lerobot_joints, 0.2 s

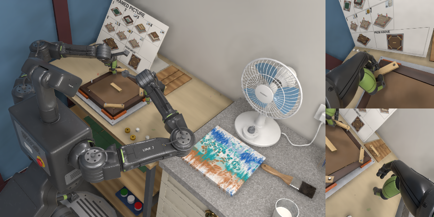R joints 93 30 -74 107 67 -85 56, 492 -39 117, 0 0 -100, 94 34 0, 33, tips 15 23 124, 23 71 125, 6 71 125, -10 40 66, -21 39 60. L joints 89 51 -83 105 53 -94 101, 551 278 48, 13 -11 -99, -68 -73 -1, 7, tips 17 -31 106, 18 -61 108, 6 -45 62, -10 -43 56, -22 -41 51. Torso joints 268. Base. Camera -358 -825 1191, 55 46 -70, 70 -71 8
{"right_j1.pos": 93.4, "right_j2.pos": 30.0, "right_j3.pos": -74.0, "right_j4.pos": 107.5, "right_j5.pos": 67.1, "right_j6.pos": -85.4, "right_j7.pos": 55.9, "right_grip.pos": 35, "right_thumb_x.pos": 14.6, "right_thumb_y.pos": 22.7, "right_thumb_z.pos": 124.0, "right_index_x.pos": 23.1, "right_index_y.pos": 71.2, "right_index_z.pos": 125.0, "right_middle_x.pos": 6.4, "right_middle_y.pos": 71.1, "right_middle_z.pos": 124.9, "right_ring_x.pos": -9.7, "right_ring_y.pos": 40.3, "right_ring_z.pos": 65.7, "right_little_x.pos": -21.0, "right_little_y.pos": 38.8, "right_little_z.pos": 59.6, "left_j1.pos": 89.4, "left_j2.pos": 51.5, "left_j3.pos": -83.2, "left_j4.pos": 105.2, "left_j5.pos": 52.5, "left_j6.pos": -93.7, "left_j7.pos": 100.8, "left_grip.pos": 7, "left_thumb_x.pos": 16.8, "left_thumb_y.pos": -31.5, "left_thumb_z.pos": 106.4, "left_index_x.pos": 17.9, "left_index_y.pos": -61.3, "left_index_z.pos": 108.1, "left_middle_x.pos": 6.2, "left_middle_y.pos": -45.4, "left_middle_z.pos": 62.5, "left_ring_x.pos": -10.1, "left_ring_y.pos": -43.0, "left_ring_z.pos": 55.8, "left_little_x.pos": -21.8, "left_little_y.pos": -41.4, "left_little_z.pos": 50.9, "t1.pos": 268.5, "forward.pos": 0.0, "left.pos": 0.0, "turn_left.pos": 0.0}

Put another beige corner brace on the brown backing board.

{"right_j1.pos": 93.4, "right_j2.pos": 30.0, "right_j3.pos": -74.0, "right_j4.pos": 107.5, "right_j5.pos": 67.1, "right_j6.pos": -85.4, "right_j7.pos": 55.9, "right_grip.pos": 35, "right_thumb_x.pos": 14.8, "right_thumb_y.pos": 21.8, "right_thumb_z.pos": 124.0, "right_index_x.pos": 23.1, "right_index_y.pos": 72.0, "right_index_z.pos": 125.1, "right_middle_x.pos": 6.3, "right_middle_y.pos": 71.9, "right_middle_z.pos": 124.9, "right_ring_x.pos": -9.7, "right_ring_y.pos": 40.3, "right_ring_z.pos": 65.3, "right_little_x.pos": -21.6, "right_little_y.pos": 38.7, "right_little_z.pos": 59.6, "left_j1.pos": 88.7, "left_j2.pos": 51.5, "left_j3.pos": -83.4, "left_j4.pos": 105.2, "left_j5.pos": 51.9, "left_j6.pos": -93.2, "left_j7.pos": 101.2, "left_grip.pos": 0, "left_thumb_x.pos": 17.1, "left_thumb_y.pos": -36.2, "left_thumb_z.pos": 103.6, "left_index_x.pos": 19.1, "left_index_y.pos": -54.0, "left_index_z.pos": 104.1, "left_middle_x.pos": 6.3, "left_middle_y.pos": -44.7, "left_middle_z.pos": 63.2, "left_ring_x.pos": -10.2, "left_ring_y.pos": -43.2, "left_ring_z.pos": 55.6, "left_little_x.pos": -21.1, "left_little_y.pos": -40.5, "left_little_z.pos": 51.6, "t1.pos": 268.5, "forward.pos": 0.0, "left.pos": 0.0, "turn_left.pos": 0.0}
